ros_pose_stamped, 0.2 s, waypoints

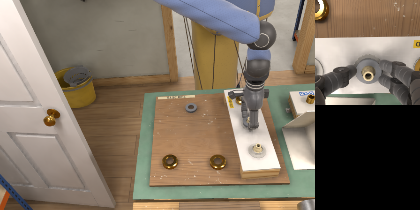R 720 -371 978, -1 0 -100, -89 46 1, 40, tips 0 -32 176, 15 30 178, -15 32 178. Base. Camera 1328 -889 1880, -68 19 -71, 39 91 -13
pose: {position: {x: 0.7196, y: -0.3708, z: 0.9776}, orientation: {x: 0.521, y: -0.854, z: -0.002, w: 0.003}}
gripper: {position: 0.0404}
thumb: {thumb_x: 0.0000, thumb_y: -0.0318, thumb_z: 0.1763}
index: {index_x: 0.0152, index_y: 0.0304, index_z: 0.1780}
middle: {middle_x: -0.0152, middle_y: 0.0319, middle_z: 0.1780}
base: {forward: 0.0000, left: 0.0000, turn_left: 0.000}

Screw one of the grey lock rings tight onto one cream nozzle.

pose: {position: {x: 0.7187, y: -0.3705, z: 0.9776}, orientation: {x: 0.332, y: -0.943, z: -0.002, w: 0.004}}
gripper: {position: 0.0257}
thumb: {thumb_x: 0.0000, thumb_y: -0.0171, thumb_z: 0.1724}
index: {index_x: 0.0152, index_y: 0.0215, index_z: 0.1754}
middle: {middle_x: -0.0152, middle_y: 0.0201, middle_z: 0.1751}
